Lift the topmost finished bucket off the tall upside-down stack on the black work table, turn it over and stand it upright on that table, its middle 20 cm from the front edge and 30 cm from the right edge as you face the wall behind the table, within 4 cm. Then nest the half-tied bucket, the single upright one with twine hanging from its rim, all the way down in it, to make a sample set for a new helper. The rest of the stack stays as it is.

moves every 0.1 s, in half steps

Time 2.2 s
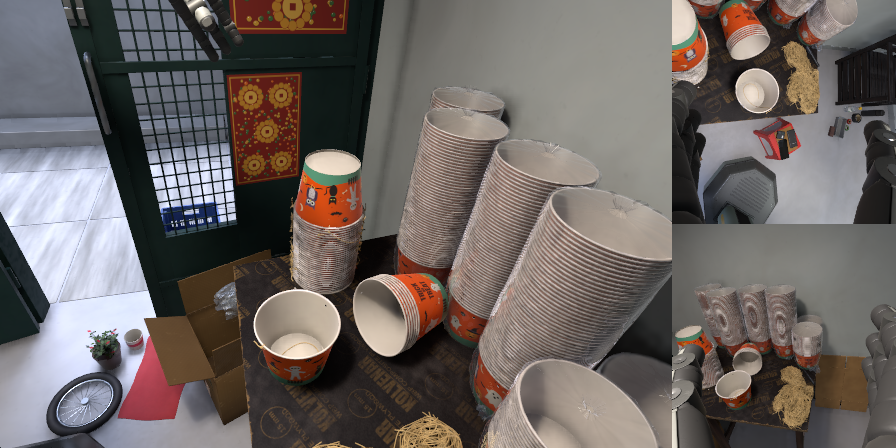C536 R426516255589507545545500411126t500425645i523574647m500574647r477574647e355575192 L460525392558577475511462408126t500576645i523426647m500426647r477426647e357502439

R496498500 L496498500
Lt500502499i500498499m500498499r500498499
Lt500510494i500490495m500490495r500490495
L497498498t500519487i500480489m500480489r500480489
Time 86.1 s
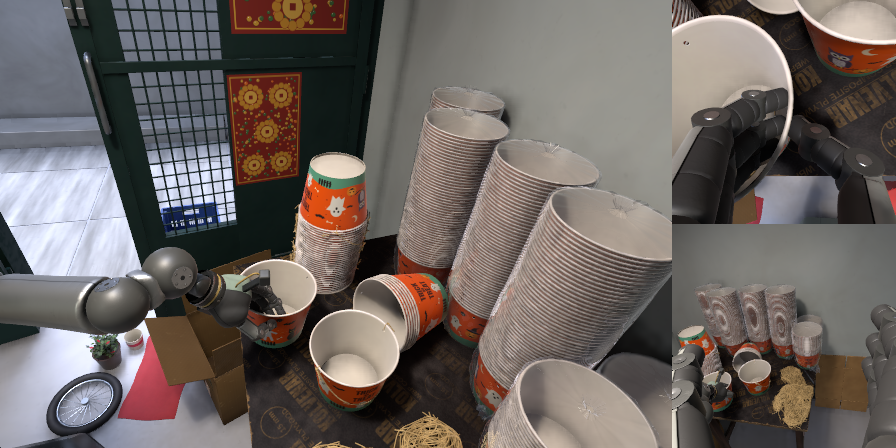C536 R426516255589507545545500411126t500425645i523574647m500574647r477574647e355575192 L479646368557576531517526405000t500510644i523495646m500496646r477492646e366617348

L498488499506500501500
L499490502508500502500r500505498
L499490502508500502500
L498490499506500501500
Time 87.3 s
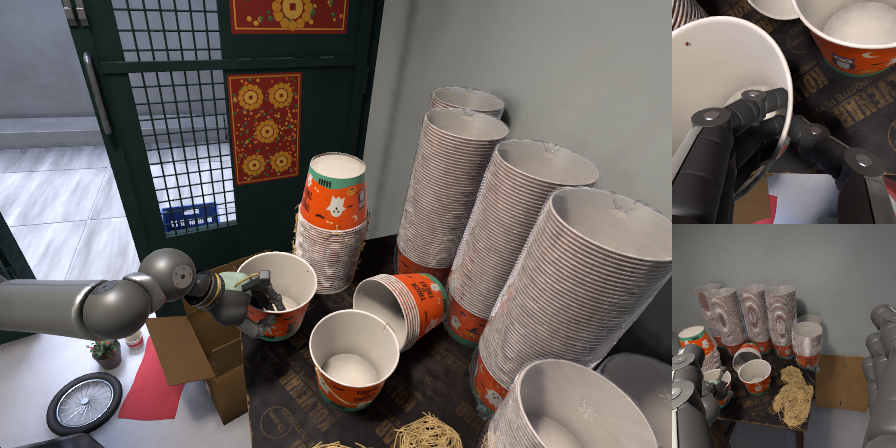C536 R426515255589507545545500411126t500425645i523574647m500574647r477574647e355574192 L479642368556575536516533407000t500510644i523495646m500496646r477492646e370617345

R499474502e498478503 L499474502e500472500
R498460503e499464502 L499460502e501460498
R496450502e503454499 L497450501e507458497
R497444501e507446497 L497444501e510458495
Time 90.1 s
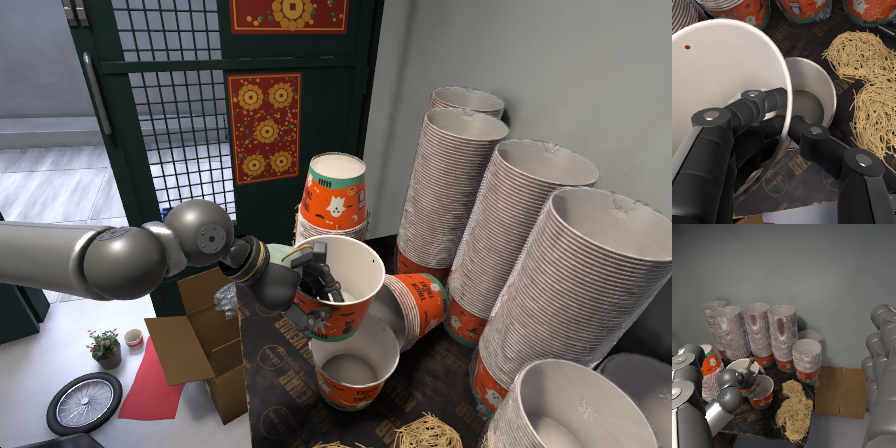C536 R426485255589507545545500411126t500425645i523574647m500574647r477574647e355543192 L504610346565573523499531405000t500510644i523495647m500496646r477493646e384583339

L555506451497514498500e532492489
L539524465497510498500
L521540480498506496500
L507548492499504497500
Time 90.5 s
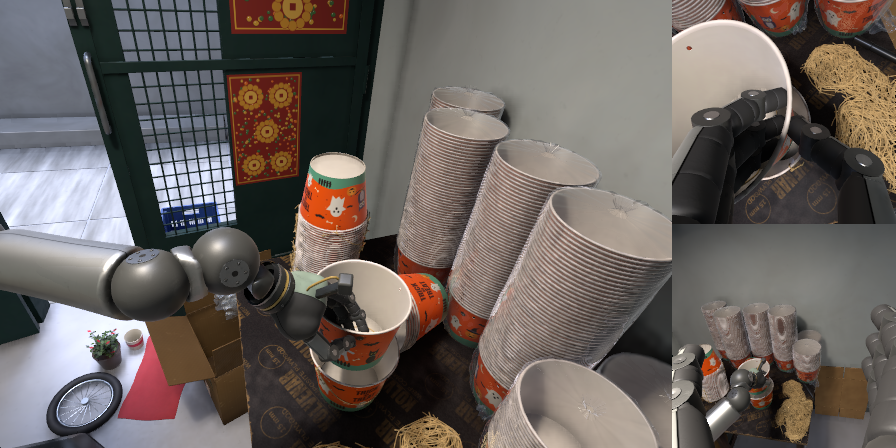C536 R426485255589507545545500411126t500425645i523574647m500574647r477574647e355543192 L513615338567572516492529405000t500510644i523495647m500496646r477493646e389582337

L498550499
L496550502
L497548501
L499542502
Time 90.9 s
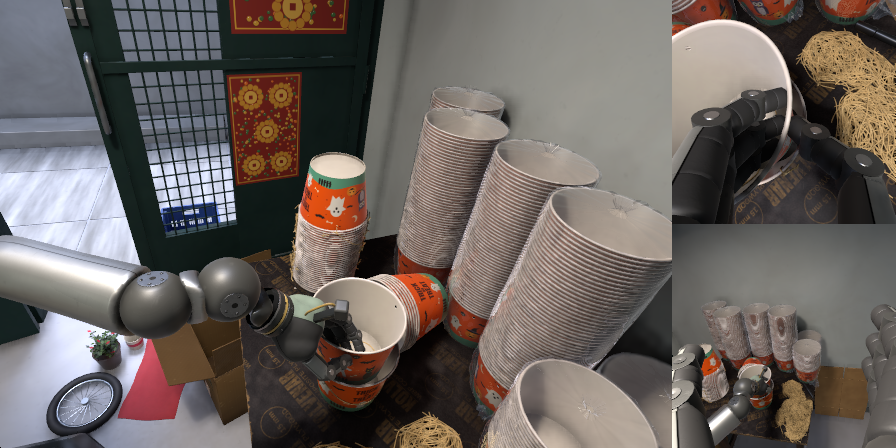C536 R426484255589507545545500411126t500425645i523574647m500574647r477574647e355543192 L513628338568572516491529405000t500510644i523495647m500496646r477493646e387582336

L499534502
L499518502
hold
hold
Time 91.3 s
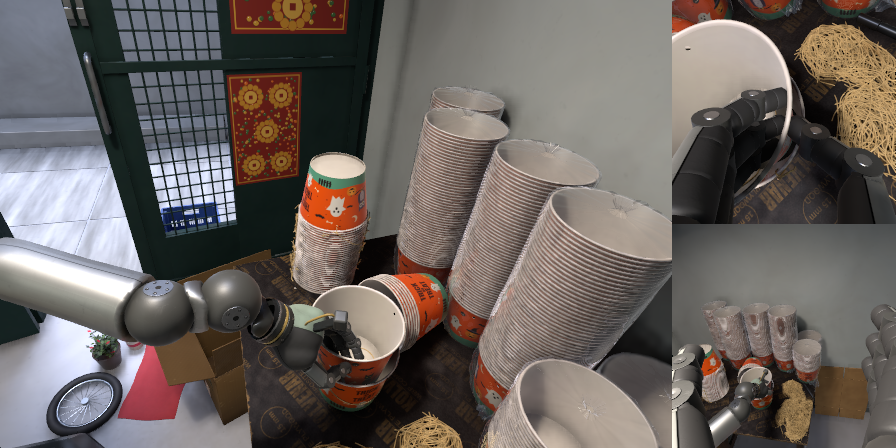C536 R426485255589507545545500411126t500425645i523574647m500574647r477574647e355543192 L513632338568572516491529405000t500510644i523495647m500496646r477493646e386582336

hold
L497498501
Li500506497r500504498
L499508502
L500518500501500498500
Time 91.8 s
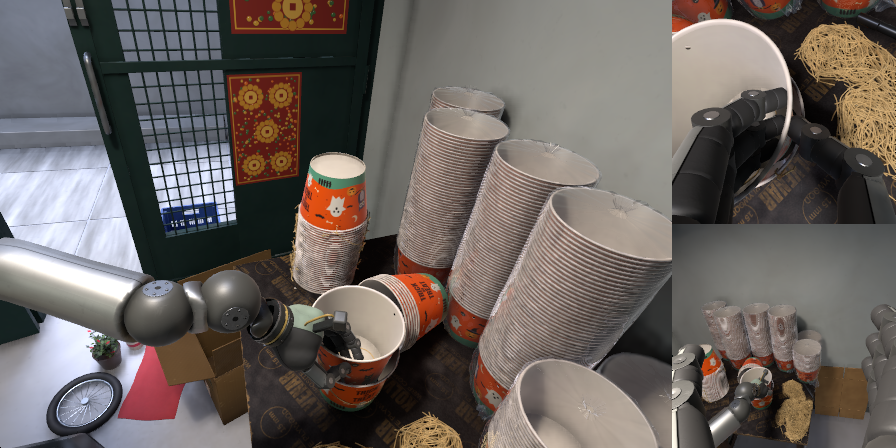C536 R426484255589507545545500411126t500425645i523574647m500574647r477574647e355543192 L513633338568572516491529405000t500510644i523495647m500496646r477493646e386582336

L500522500
L500522500
L500520500
L499518502
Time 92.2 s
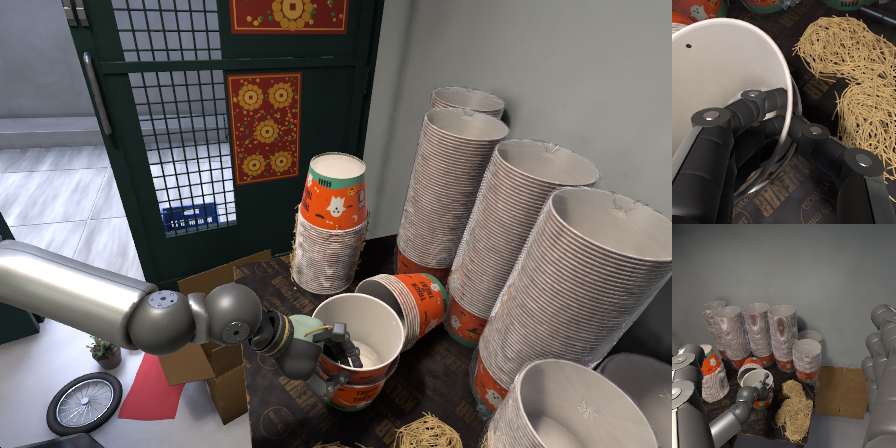C536 R426485255589507545545500411126t500425645i523574647m500574647r477574647e355543192 L514638337568571516492530405000t500510644i523495647m500496646r477492646e387582336

L499518502501502498500
L499516502t500495498i500505498m500502500
L499510502500500500500t500498499i500502499m500501500r500502499
Lt500501500i500499500m500499500r500499500
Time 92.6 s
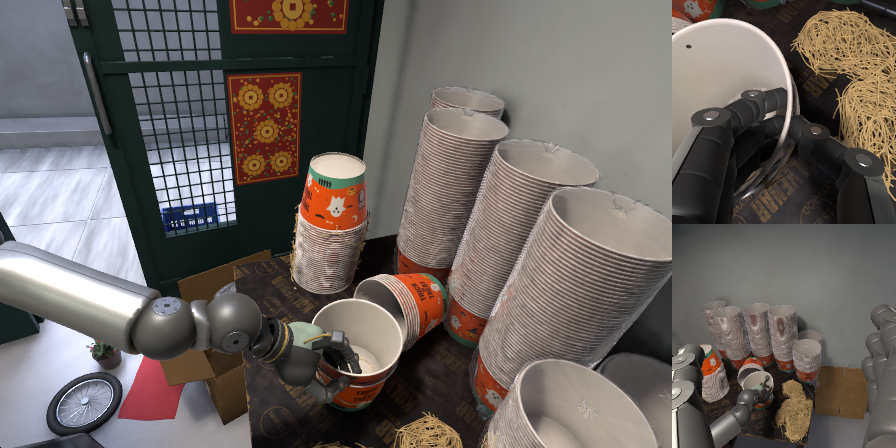C536 R426484255589507545545500411126t500425645i523574647m500574647r477574647e355543192 L514642337569571516491530405000t500510644i523495647m500496647r477492646e387582336

hold
Lt500501500r500499500
Lt500501500i500499500m500499500r500499500
Lt500503500i500498500m500497500r500498500
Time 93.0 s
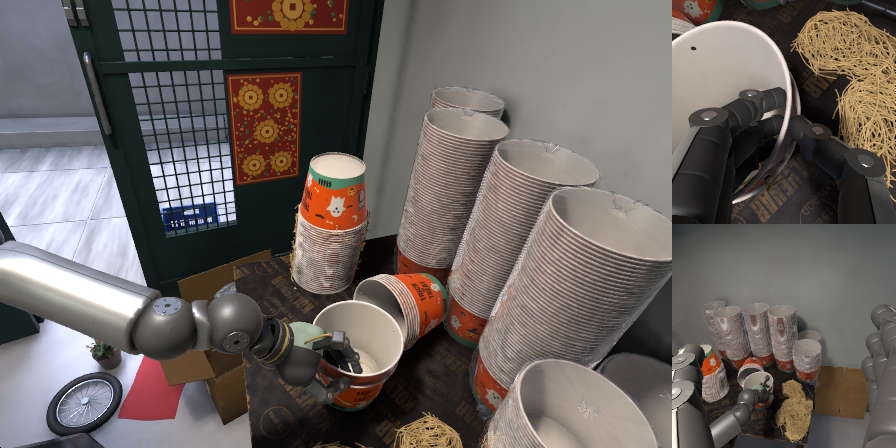C536 R426484255589507545545500411126t500425645i523574647m500574647r477574647e355543192 L514642337569571516491530405000t500512644i523493647m500494646r477491646e387582336

Lt500507500i500492499m500492500r500494500
Lt500513500i500488499m500487500r500490500
Li500489500m500488500
Lt500506500
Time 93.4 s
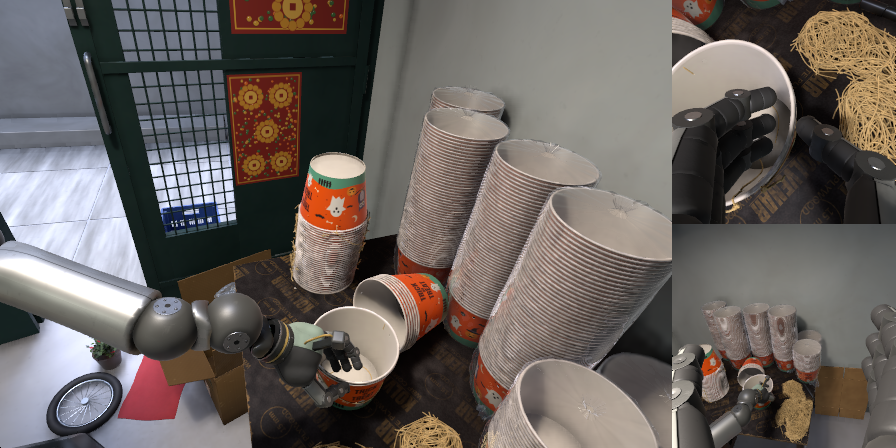C536 R426485255589507545545500411126t500425645i523574647m500574647r477574647e355543192 L514642337569571516491530405020t500521644i523483646m500484646r477483646e387582336

Lt500501500
Lt500499501
hold
hold
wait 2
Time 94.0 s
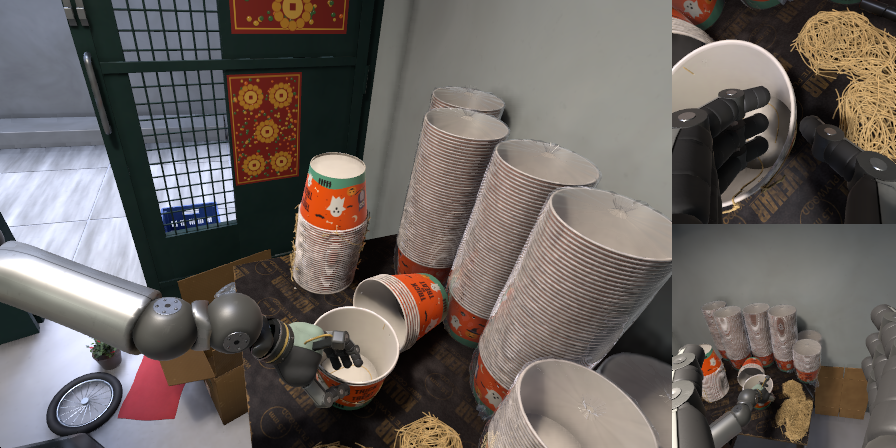C536 R426484255589507545545500411126t500425645i523574647m500574647r477574647e355543192 L514642337569571516491530405025t500522645i523480647m500480646r477481646e387582336

L495476501
L487452502t500501500i500498500m500498500r500498501
L470440503498496496500t500505500i500494500m500495500r500494501
L449438507493494491500t500508500i500491500m500492500r500491500e446512516
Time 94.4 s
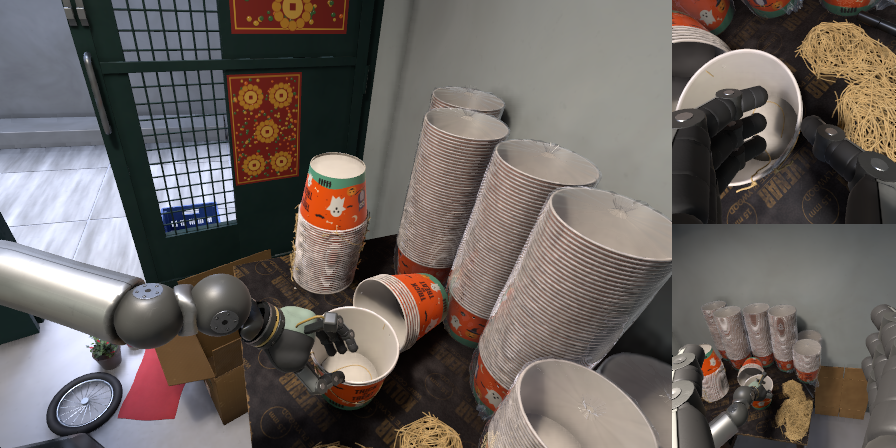C536 R426485255589507545545500411126t500425645i523574647m500574647r477574647e355543192 L509631338570570516493528404029t500524645i523477647m500477646r477477647e383583336

L429454513492492486500t500511500i500489500m500489500r500489500e422516540
L416472519490488482500t500512500i500488500m500488500r500488500e407514554
L409480520486488480500t500513500i500488500m500488500r500488500e396506549
L410482521485490479500t500513500i500488500m500488500r500488500e398498553
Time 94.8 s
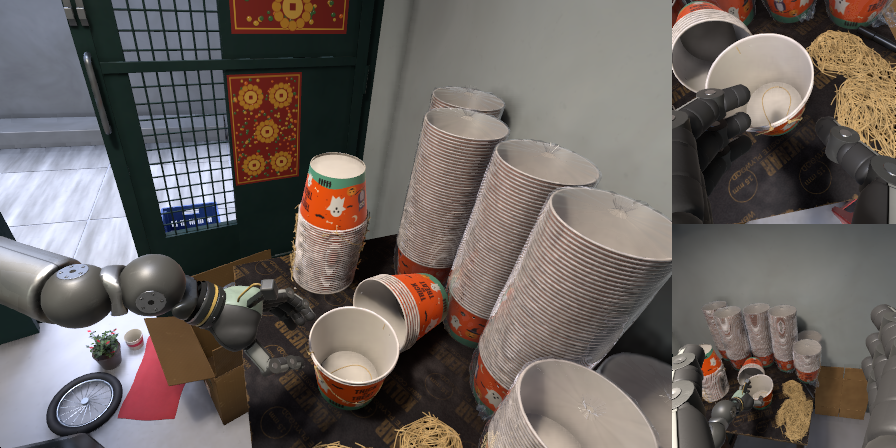C536 R426484255589507545545500411126t500425645i523574647m500574647r477574647e355543192 L491625342577562516504520402055t500537645i523464647m500464647r477464647e363585346

L410482518485490479500t500513500i500488500m500488500r500488500e401490552
L410482518485490479500t500513500i500488500m500488500r500488500e405484562
L410484518485490479500t500513500i500488500m500488500r500488500e407476554
L414484518485492479500t500513500i500488500m500488500r500488500e414470553
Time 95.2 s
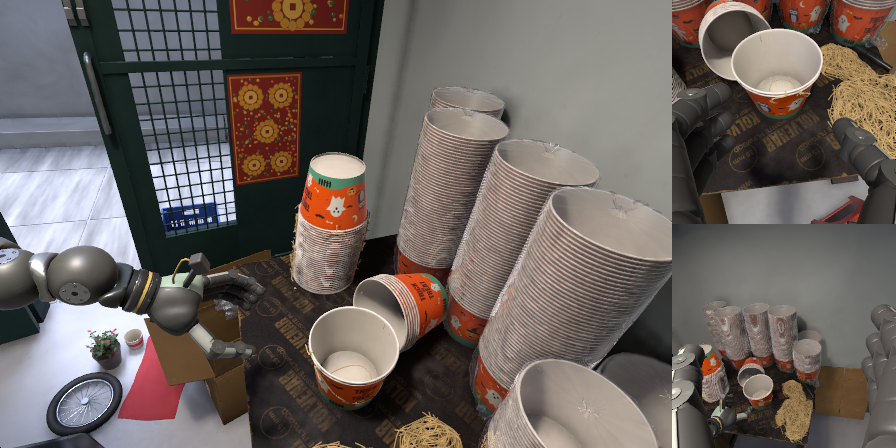C536 R426484255589507545545500411126t500425645i523574647m500574647r477574647e355544192 L472621345585551515514507401083t500551646i523450647m500450647r477450647e341582359

L431486514487494483500t500513500i500488500m500488500r500488500e438472553
L451490512490496489500t500514500i500488500m500488500r500488500e458478538
L474496508494498494500t500513499i500489499m500488499r500488499e476486516
L492498502t500513499i500489499m500489499r500488499e493496503
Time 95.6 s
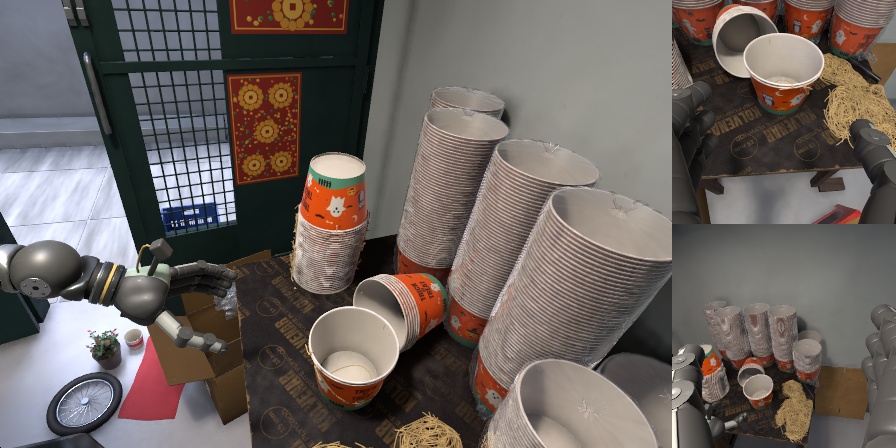C536 R426484255589507545545500411126t500425645i523574647m500574647r477574647e355544192 L463619347588546514516499401112t500565646i523436647m500435647r477435647e330577367

Lt500512499i500490500m500491500r500490500
Lt500508500i500493500m500493500
hold
Lt500501500
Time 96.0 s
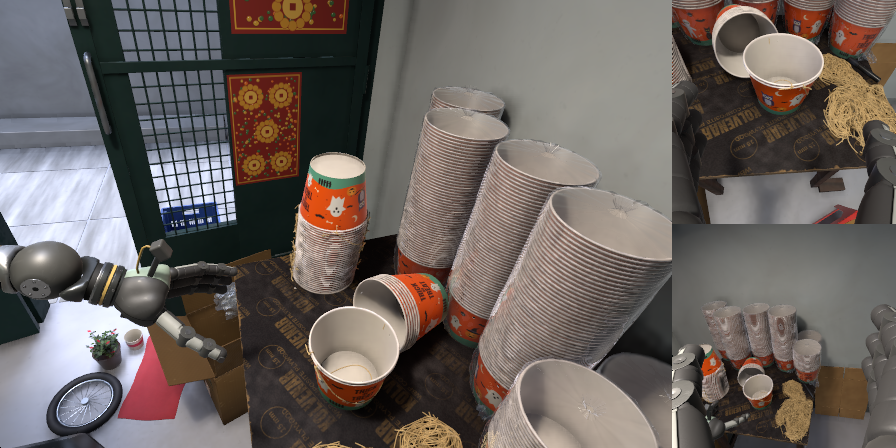C536 R426484255589507545545500411126t500425645i523574647m500574647r477574647e355544192 L463619347588546514516500401126t500575645i523427647m500427646r477427647e330577367

hold
hold
hold
hold
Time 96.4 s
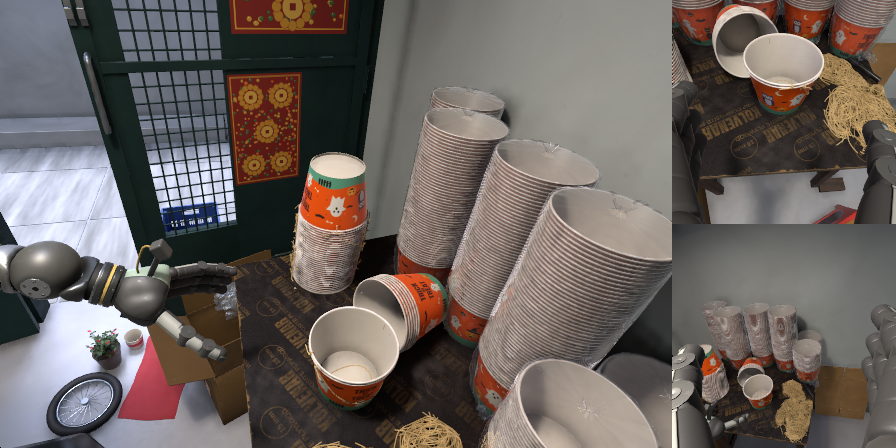C536 R426484255589507545545500411126t500425645i523574647m500574647r477574647e355543192 L463619347588546514516500401126t500575645i523427647m500426646r477427647e330577367

hold
hold
hold
hold
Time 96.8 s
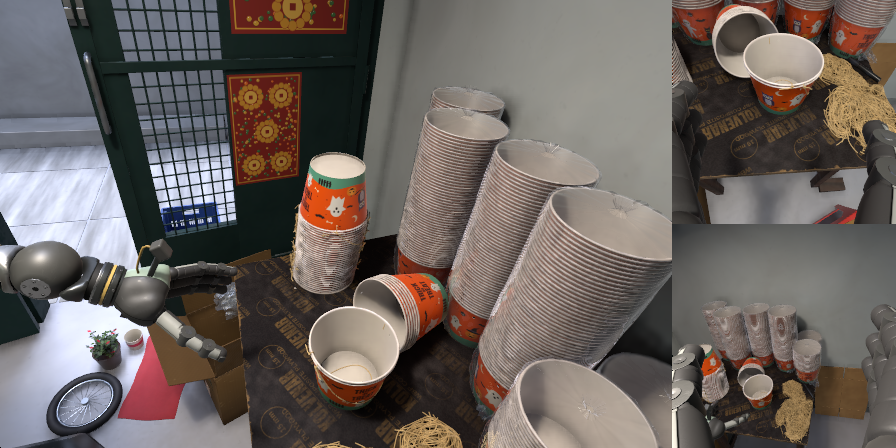C536 R426484255589507545545500411126t500425645i523574647m500574647r477574647e355543192 L463619347588546514516500401126t500575645i523427647m500426646r477427647e330577367

done
